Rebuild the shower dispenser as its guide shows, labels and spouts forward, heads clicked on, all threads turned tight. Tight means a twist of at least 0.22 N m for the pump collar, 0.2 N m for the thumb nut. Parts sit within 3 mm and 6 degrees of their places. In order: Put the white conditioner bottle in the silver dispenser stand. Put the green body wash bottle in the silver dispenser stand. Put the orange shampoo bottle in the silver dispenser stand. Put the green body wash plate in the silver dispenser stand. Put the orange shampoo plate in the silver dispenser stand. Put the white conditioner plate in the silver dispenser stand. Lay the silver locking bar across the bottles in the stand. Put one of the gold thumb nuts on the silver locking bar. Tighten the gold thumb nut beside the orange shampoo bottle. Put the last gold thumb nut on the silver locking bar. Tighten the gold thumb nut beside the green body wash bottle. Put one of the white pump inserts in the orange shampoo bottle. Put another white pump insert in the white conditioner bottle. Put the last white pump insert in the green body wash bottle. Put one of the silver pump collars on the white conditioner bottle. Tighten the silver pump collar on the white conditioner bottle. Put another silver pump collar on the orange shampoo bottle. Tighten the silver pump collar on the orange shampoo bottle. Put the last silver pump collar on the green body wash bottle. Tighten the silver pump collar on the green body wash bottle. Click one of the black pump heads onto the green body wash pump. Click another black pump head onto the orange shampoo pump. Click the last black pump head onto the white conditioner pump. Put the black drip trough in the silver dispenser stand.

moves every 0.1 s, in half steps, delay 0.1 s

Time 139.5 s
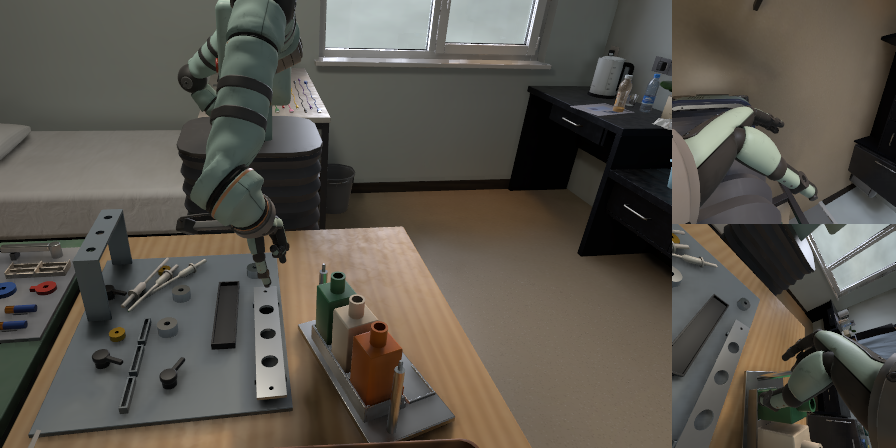C528 R481609408517598495532499595036t513506605i513573605m505536563e476513436 L479665630590510458498404473081t513510603i518411604m503410605e388586642

R499522506501538506500
R499524506501538506500
R498524504503536505500
R499522503503536505500
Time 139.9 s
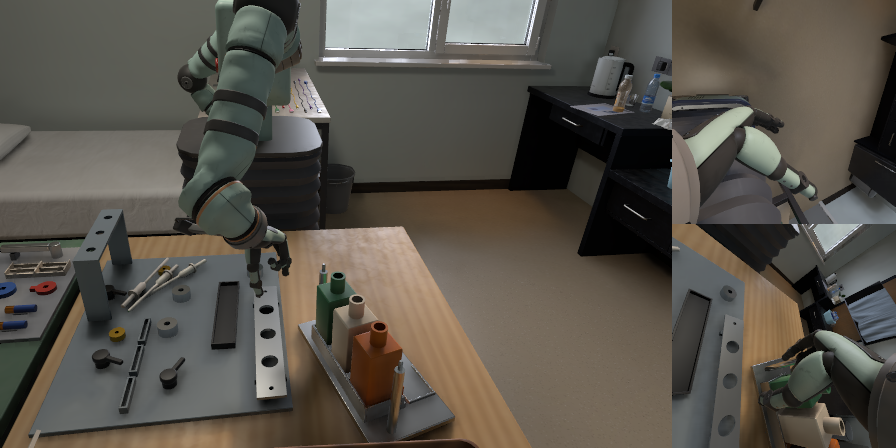C528 R480615408511599493558499582036t513506605i513573605m505536563e477517435 L479665630590510458498404473081t513510603i518411604m503410605e388586642

R499522503503536505500
R499522503503536505500
R499524506503538505500
R498524504505538504500
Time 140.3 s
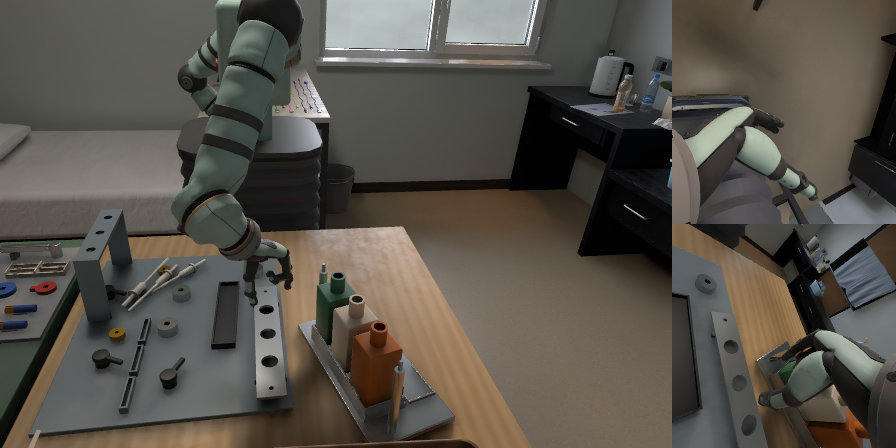C528 R479621408505600494578500562036t513506605i513573605m505536563e478520434 L479665630590510458498404473081t513510603i518411604m503410605e388586642

R498524504505536504500
R499522503504536502500e497516495
R499522503504536502500
R497520502504536502500
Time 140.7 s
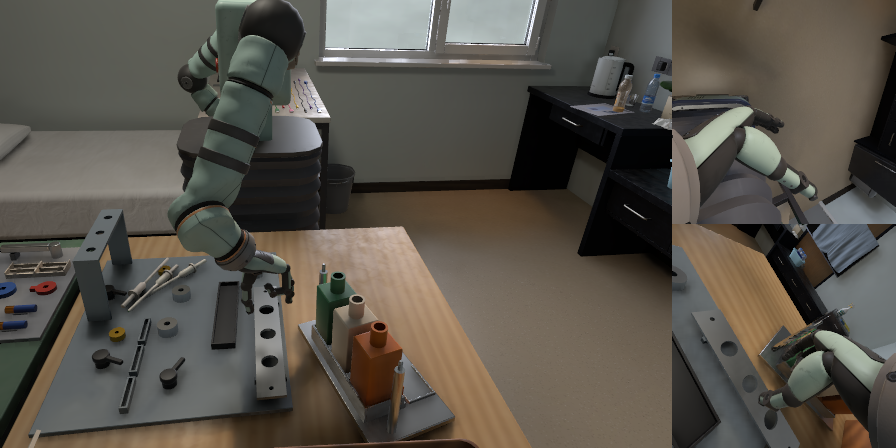C528 R478627409501600497592500538036t513506605i513573605m505536563e478524433 L479665630590510458498404473081t513510603i518411604m503410605e388586641

R499518503506530501500
R499516503504524502500
R501512502501518502500
R502510503500510500500
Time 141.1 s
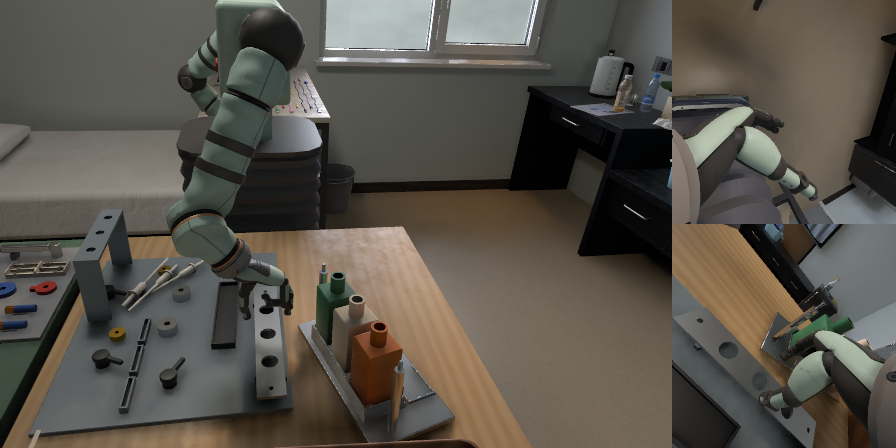C528 R477631409500600500598500519036t513506605i513573605m505536563e479527433 L479665630590510458498404473081t513510603i518411604m503410605e388586641

R502506503500504500500
R501500502500502500500
R501498502500502500500
hold
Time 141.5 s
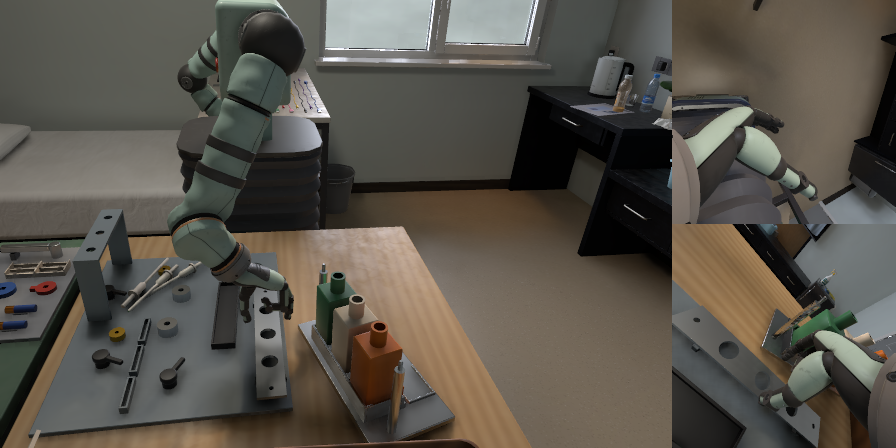C528 R477632409500600500599500517036t513506605i513573605m505536563e479528433 L479665630590510458498404473081t513510603i518411604m503410605e388586641

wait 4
Rt500496501i502505501m499501510
Rt500490500i504511500m499510527
Rt500486499i505514499m499533540
Rt500487498i506511499m501550533
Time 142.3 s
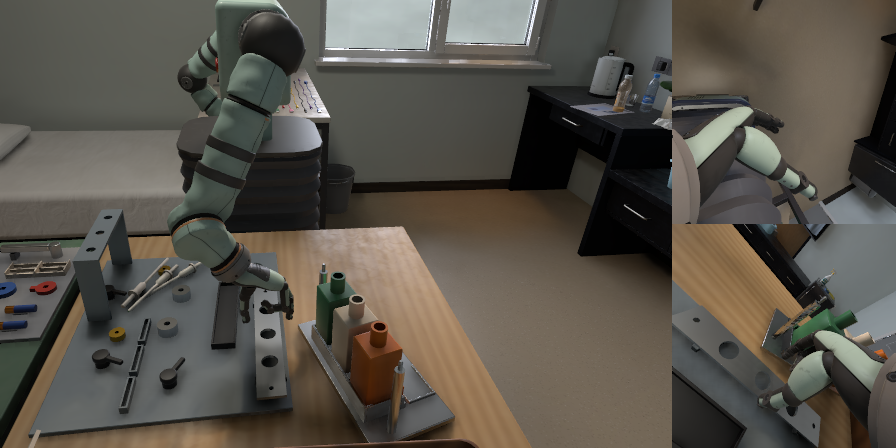C528 R477632409500600500599500517047t513500605i515580606m504539580e479528433 L479665630590510458498404473081t513510603i518411604m503410605e388586641

Ri504507499m501541517
Rm501526503
Rm500511499
hold
